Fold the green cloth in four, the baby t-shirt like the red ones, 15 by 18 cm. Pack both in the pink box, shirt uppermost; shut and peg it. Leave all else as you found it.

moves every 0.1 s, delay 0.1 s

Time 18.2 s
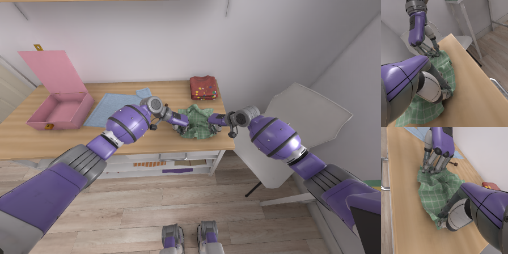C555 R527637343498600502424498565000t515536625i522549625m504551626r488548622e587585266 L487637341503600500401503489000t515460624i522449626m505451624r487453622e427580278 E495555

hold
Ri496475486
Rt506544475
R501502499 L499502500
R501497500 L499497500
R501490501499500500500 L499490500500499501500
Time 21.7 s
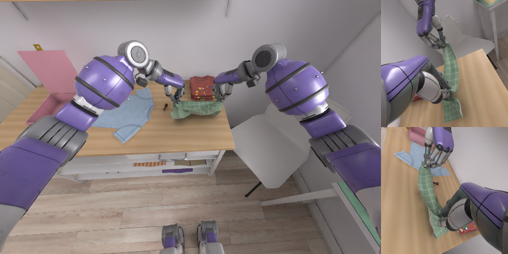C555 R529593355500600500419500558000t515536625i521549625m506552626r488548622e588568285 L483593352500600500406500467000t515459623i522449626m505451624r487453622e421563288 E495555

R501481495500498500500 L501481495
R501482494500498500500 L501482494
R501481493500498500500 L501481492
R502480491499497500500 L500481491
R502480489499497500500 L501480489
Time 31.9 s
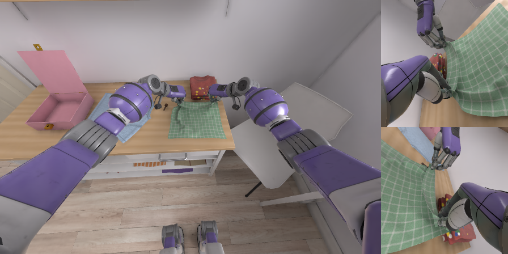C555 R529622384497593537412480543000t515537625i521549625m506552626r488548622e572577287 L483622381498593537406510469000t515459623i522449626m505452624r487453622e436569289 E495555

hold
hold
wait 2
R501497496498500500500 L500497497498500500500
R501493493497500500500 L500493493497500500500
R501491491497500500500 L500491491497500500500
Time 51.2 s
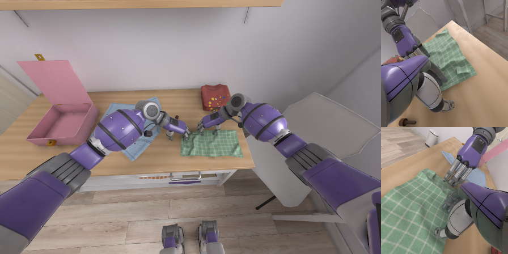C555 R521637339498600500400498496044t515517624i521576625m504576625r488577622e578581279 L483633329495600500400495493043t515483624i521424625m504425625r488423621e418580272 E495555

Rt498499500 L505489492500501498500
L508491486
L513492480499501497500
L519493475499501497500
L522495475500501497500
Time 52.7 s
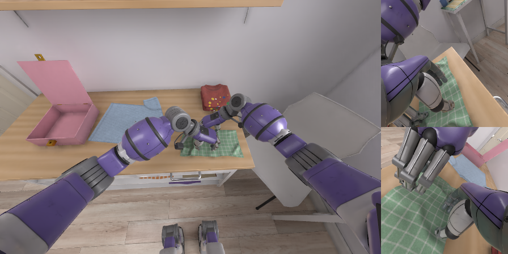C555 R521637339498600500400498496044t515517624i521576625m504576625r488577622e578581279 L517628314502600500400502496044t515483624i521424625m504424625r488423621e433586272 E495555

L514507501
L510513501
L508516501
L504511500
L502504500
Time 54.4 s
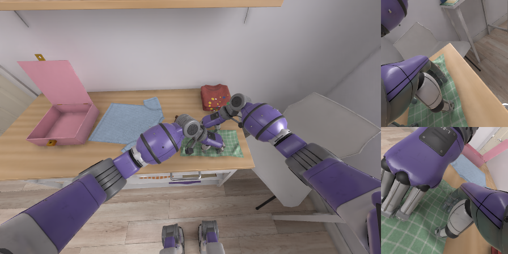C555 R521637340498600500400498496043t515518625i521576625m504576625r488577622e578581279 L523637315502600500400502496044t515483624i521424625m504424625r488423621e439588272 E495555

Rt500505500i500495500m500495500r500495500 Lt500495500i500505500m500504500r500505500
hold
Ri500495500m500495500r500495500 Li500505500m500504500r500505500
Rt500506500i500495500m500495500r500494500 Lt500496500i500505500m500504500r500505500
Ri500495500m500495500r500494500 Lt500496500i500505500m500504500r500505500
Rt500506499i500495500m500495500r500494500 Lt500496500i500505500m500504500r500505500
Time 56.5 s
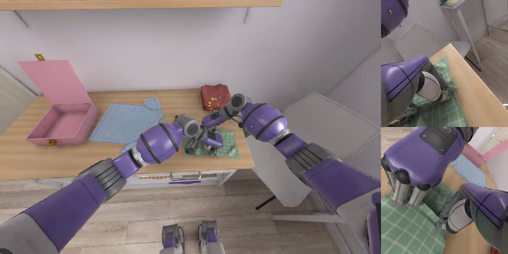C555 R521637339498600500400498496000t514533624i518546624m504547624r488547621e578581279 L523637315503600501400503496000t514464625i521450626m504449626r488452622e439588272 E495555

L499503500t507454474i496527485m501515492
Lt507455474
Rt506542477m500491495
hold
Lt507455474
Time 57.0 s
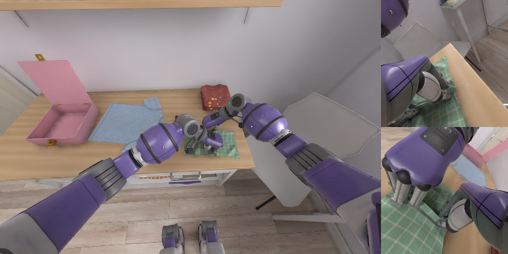C555 R521637340498600500400498496000t515536624i521548625m504546623r488547621e578581279 L523637315503600500400503496000t515463625i522450626m505449626r488452622e439588272 E495555

Ri496475486m501491495 Lm501516492
Rt506542477
hold
Rm500490495 Lt507454473
Rt506542476 Lm503515491
Rm500489494
Rt506543476
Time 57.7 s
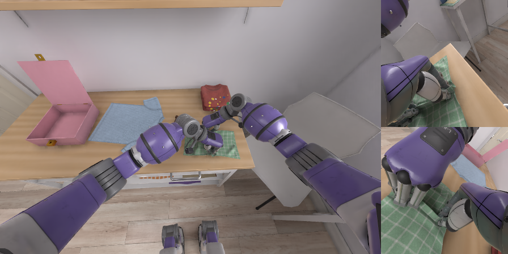C555 R521637340498600500400498496000t515536624i522548625m505546624r488547621e578581279 L523637315503600501400503496000t515463625i522450626m503451626r488453622e439588272 E495555

hold
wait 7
R500499500 L499499500
R500495500 L499495500
R500491500 L499491500
R500487500 L499488500e495495505
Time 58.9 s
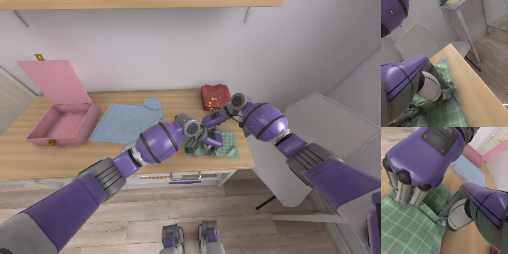C555 R521635339498600500400498496000t516537624i522548625m504546624r488547621e579581279 L523635314503600500400503496000t515463625i522450626m503451626r488453622e439588272 E495555

R500485500 L500486500
R500485501 L500485500
R501486501 L500486499
R500487500 L500487500
R500489500 L500489500
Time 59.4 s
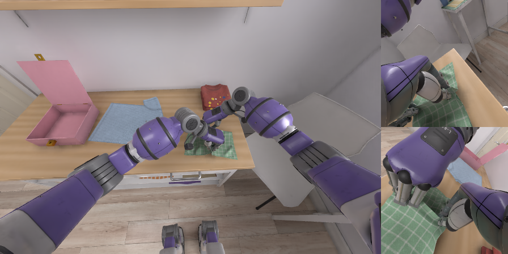C555 R521628339498600500400498496000t516537624i522548625m504546624r488547621e581579279 L523628315503600500400503496000t515463625i522450626m503451626r488453622e437586274 E495555

R500491500 L500491500
R500495500 L500494500
R500498500
hold
hold
hold
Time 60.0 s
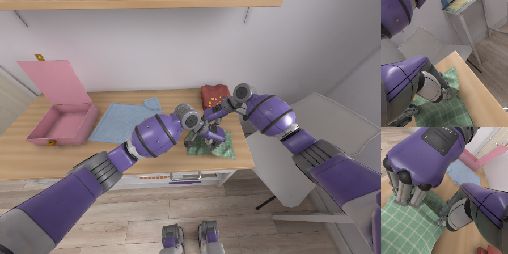C555 R521625339497600500400497496000t516537624i522548625m504546624r488547621e581578280 L523625315503600500400503496000t515463625i522450626m503451626r488453622e437585275 E495555

hold
L500501499
L501501499
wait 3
R500495500 L500495499
R500490500 L500490499
R500488500 L500487499
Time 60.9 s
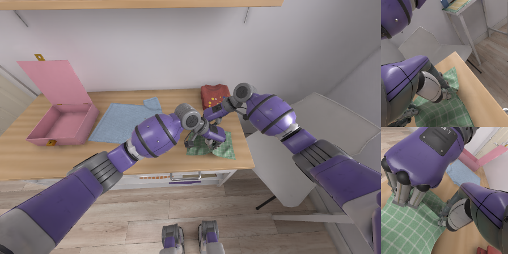C555 R521623339498600500400498496000t516537624i522548625m504546624r488547621e582578280 L523623314503600500400503497000t515463625i522450626m503451626r488453622e437585275 E495555

R500488501 L500487499
R500487501 L500488499
R500486501 L500487500
R500486500 L500487499
R500485500 L501485499
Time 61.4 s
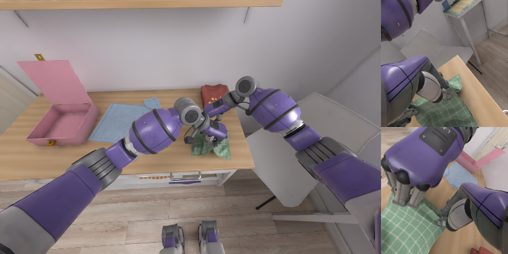C555 R521616339498600500400498496000t516537624i522548625m504546624r488547621e583576281 L523616314503600500400503496000t515463625i522450626m503451626r488453622e436583277 E495555

R500485501 L500485499
R501484501 L501484499
R501483501 L500484499
R500482501 L500482499
R499481501 L499480499
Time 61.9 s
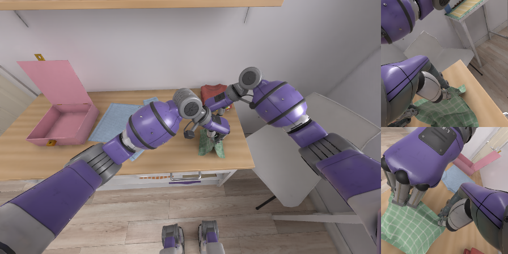C555 R521608339498600500400498496000t516537624i522548625m504546624r488547621e584574283 L523608314503600500400503496000t515463625i522450626m503451626r488453622e436580280 E495555

R498480501 L498480499
R495486501500500499500 L495487499500500499500
R492496500500500498500 L493496499500500498500
R488507500500500497500 L488508499500500496500
R485515500500500496500 L485516498500500495500
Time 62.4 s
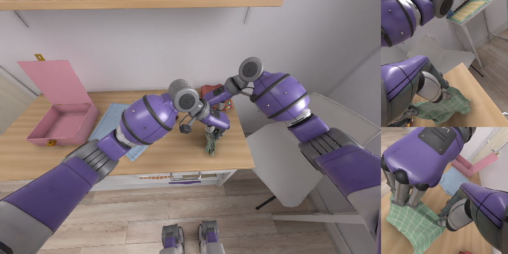C555 R518603339500600500400500496000t516537624i522548625m504546624r488547621e583572285 L520603314505600501400505497000t515463625i522450626m503451626r488453622e433580280 E495555

R483519499501500495500 L483520498500500495500
R483518499501500495500 L483519498500500495500
R484518499501500495500 L483518498500500495500
R484517499501500494500 L484518498500500495500
R484517499501500494500 L484518498500500495500
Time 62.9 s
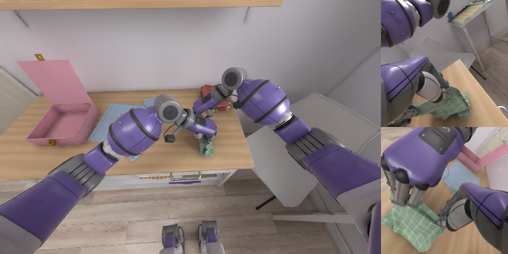C555 R510613338510600501401510497000t516537624i522548625m504546624r488547621e576575287 L512613313514599501401514497000t514463625i522450626m503451626r488453622e424584271 E495555

R484516500500500495500 L484517498500500494500
R484515500500500495500 L483517498500499494500
R484514499501500495500 L483517499501499495500
R484514499501500495500 L483516498501500495500
R484514499501499495500 L483515498500500495500
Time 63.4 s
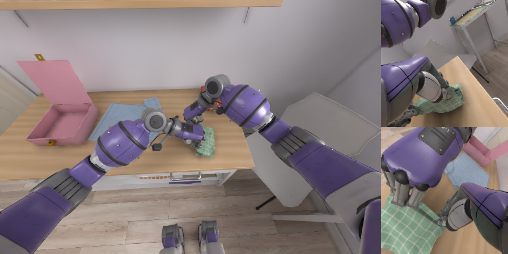C555 R502621338519598501402519497000t516537624i522548625m504546624r488547621e567577289 L504621313524597502403524497000t514463625i522450626m503451626r488453622e417587262 E495555

R484513500501499495500 L483514498500500495500
R484512499501500495500 L484514498500500495500
R485511499500500495500 L484513498500500495500
R485510499500500496500 L485512498500500495500
R485510500501500496500 L485511498500500496500
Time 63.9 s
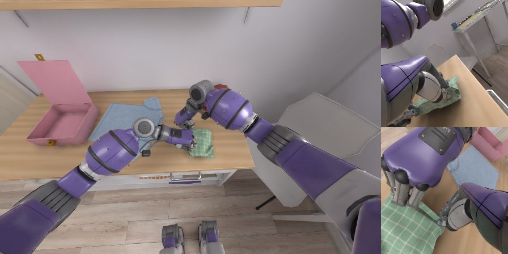C555 R494627337527596502404527496000t516537624i522549625m504546624r488547621e558577291 L496627312533594502406533497000t514463625i522450626m503451626r488453622e413588255 E495555

R486510500501500496500 L485511498501500496500
R487509499501500496500 L486510498501500496500
R487507499501500496500 L487509498500500497500
R487507500501500496500 L487509498500500497500t507454474
R487506500500500497500 L487508499500500497500
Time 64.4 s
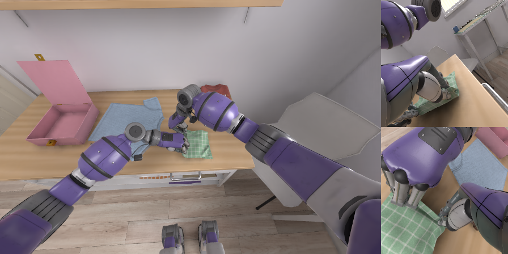C555 R487631337535594503406535497000t516537624i522549625m504546624r488547621e549577293 L489631312539592503408539497000t514463625i522450626m503451626r488453622e410588251 E495555

R488506499500500497500 L487508499500500497500
R489506499500500497500 L488507498500500497500
R489506499501500497500 L488507498500499497500
R489505500501500498500 L489506499500499497500
R493503500 L492504499
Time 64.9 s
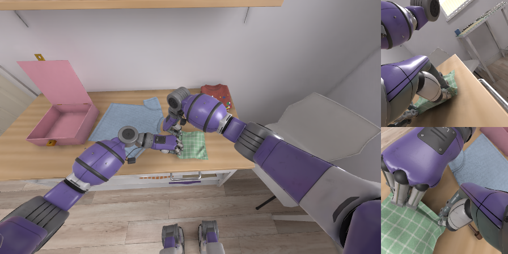C555 R482634336539592503408539497000t516537624i522549625m504546624r488547621e542576293 L484634311544590504410544497000t514463625i522450626m503450626r488453622e409589248 E495555

R498501500500499499500
hold
R500500500500500500500
R500500501t505541477 Lt507455474
Rt503530486i497485492m500497497r499505501 Lt505467484i497517492m502507495r499495500
R501499501t500506497i499504499m500512501r499515501 Lt502492495i499497499m501491499r500489500
Rt499488500i500518500m500518501r499519501 L500500499t501511499i499483501m500483499r500480500
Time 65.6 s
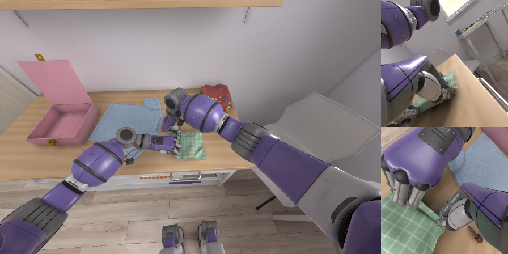C555 R481635336540592503408540497000t516538624i523550626m504547624r487550622e541576293 L483635311545589504411545497000t514462625i522449626m504449626r487450622e409589247 E495555

R500499500t499484501i499519501m501516501r500514500 Lt501515500i499481500m500485499r500486500
Rt499483501i498518499m500516500r501510499 Lt501518501i499483499m500487499r500490500
Rt500493500i499507499m500508500 Lt500508501i500493499m500495500r500495500
Rt500499500i500501500 Lt500502500i500499500
Rr500501500 Lt500499500
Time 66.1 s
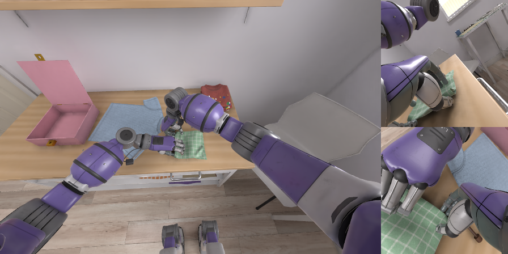C555 R481634337540592503408540497032t515523624i521571625m504570625r487569621e541576293 L483635311544590503411545497032t515477624i521429625m504430625r487431622e409589247 E495555

R499500500 L499499500
R498499500i500499500 L499499500500501500500
L499499500
hold
hold
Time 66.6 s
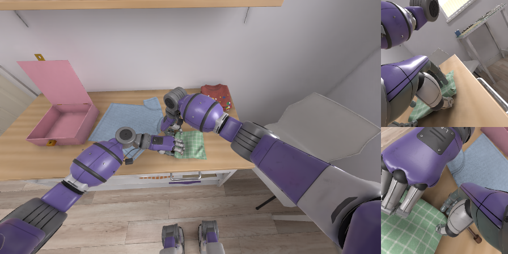C555 R480634337540592503408540497031t515524624i521570626m504570625r487570621e541576293 L482634311545589503411545497031t515476624i521430626m504430625r487430622e409589247 E495555

R493499499500500501500t500494500i500505500m500505501r500506500 L493499500500500502500t500506500i500494500m500494500r500494500
R487498499500500503500t500493500i500507500m500506501r500507500 L486498499500500503500t500507500i500493500m500493500r500493500
R484496499500500504500 L484496499500500504500
R486495499499500505500m500503500 L487494499499500504500
R489490499499500506500 L490489500499499505500
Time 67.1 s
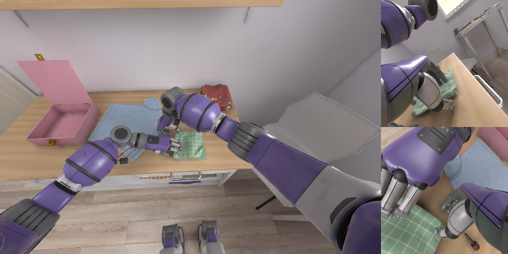C555 R475633336535594503406535497044t515517624i521576626m504576626r487577621e538576293 L477633310540592503408540497044t515483624i521424626m504424625r487424622e405586247 E495555

R491484499500500507500 L492484500500500506500
R493478499500500507500 L493479499500500507500
R495477500499501507500e509496504 L493477499499499507500
R498477501500504507500 L492477499498496507500e484484503
R501480501501507506500 L490480499498492506500
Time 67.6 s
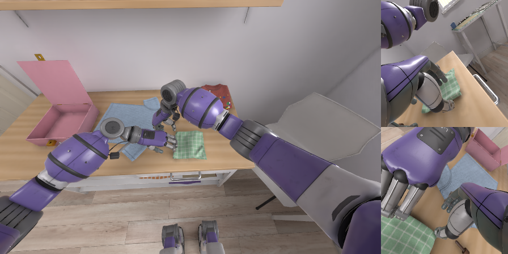C555 R471622336523597502403523499045t515517624i521577626m504577626r487577621e542575294 L472623310528596502404528494044t515483624i521423626m504423625r487423622e398580248 E495555

R505481501501510505500 L488482500498488506500
R508481502500512505500 L488483500497487506500
R513482503500513505500 L487483500497487506500
R516483504501512505500 L486484501498487505500
R518484505501512504500 L485485501498487505500
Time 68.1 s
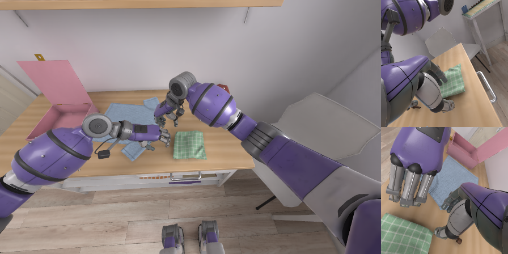C555 R475613337514599499403514519045t515517624i521577626m504577626r487577621e551577293 L465614310517598503406517472044t515483624i521423626m504423625r487423622e390573245 E495555

R521485506501512504500 L484486501498487505500
R524487506501511504500 L485488502498487505500
R526489506501510504500 L486490502498488505500
R526490507501509504500 L486491502498489505500
R526492506500509504500 L486493502498490504500
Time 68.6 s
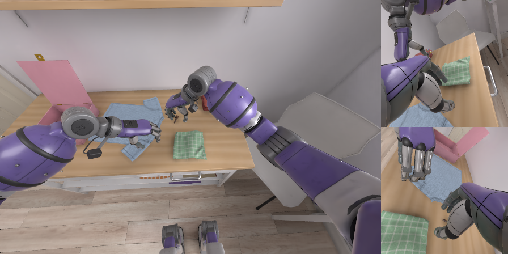C555 R487606340506600500408506538045t515517624i521577626m504577626r487577621e562578289 L457608311507600503413508451044t515483624i521423626m504423625r487423622e386567242 E495555

R526493506500508503500 L487495502498491504500
R526494506500508503500 L488496502498492504500
R526495506501507503500 L488496502499492504500
R525496505501506503500 L489498501499493503500
R516498503500504501500 L493499500499496502500
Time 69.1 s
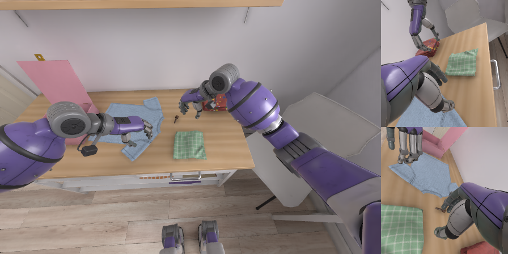C555 R501603343500600500413500550045t515517624i521577626m504577626r487577621e573579285 L450605312501600501422501438044t515483624i521423626m504423625r487423622e383564241 E495555

hold
hold
hold
hold
B500502500
B500506500
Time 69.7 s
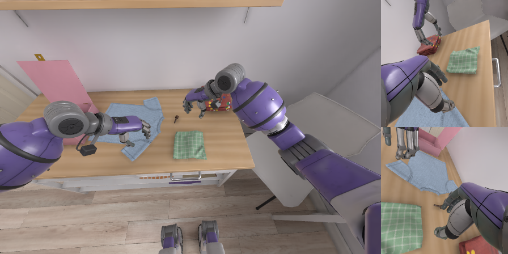C555 R502603343500600500414500552045t515517624i521577626m504577626r487577621e573579284 L449605312500600500422500437044t515483624i521423626m504423625r487423622e383564241 E495555

B500510500
B500514500
B500519500
B501523500
B501527500
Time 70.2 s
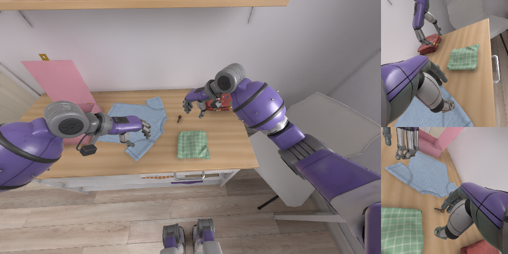C555 R502603343500600500414500551045t515517624i521577626m504577626r487577621e572579284 L449605312500600500422500437044t515483624i521423626m504423625r487423622e381564241 E495555

B501529499
B501532499
L500500500 B501534500
B501537500
B501538500
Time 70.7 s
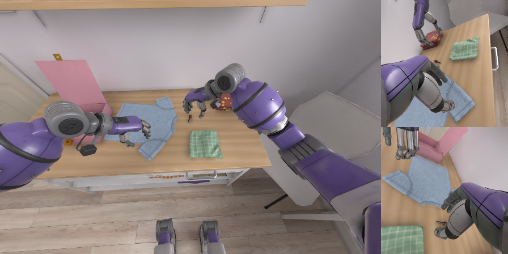C555 R502603343500600500414500551045t515517624i521577626m504577626r487577621e572579284 L449605312500600500422500437044t515483624i521423626m504423625r487423622e381564241 E495555

B501539499
B501539500
B501540500
B501539500
B501539499
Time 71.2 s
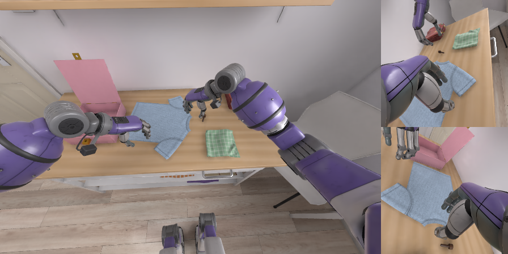C555 R502603343500600500414500551045t515517624i521577626m504577626r487577621e571579284 L449605312500600500422500437044t515483624i521423626m504423625r487423622e381564241 E495555

B501537499
B501535500
B501532500
B501530500
B501526500
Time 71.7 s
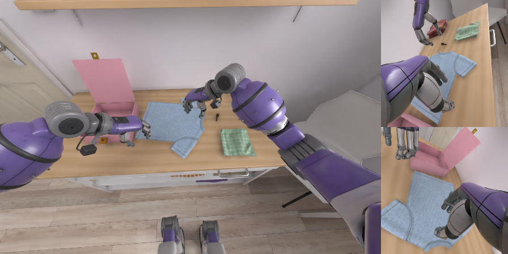C555 R502603343500600500414500551045t515517624i521577626m504577626r487577621e572579284 L450605312500600500422500437044t515483624i521423626m504423625r487423622e382564241 E495555

B501524500
B500520499
B500516499
B500512500
B500507500
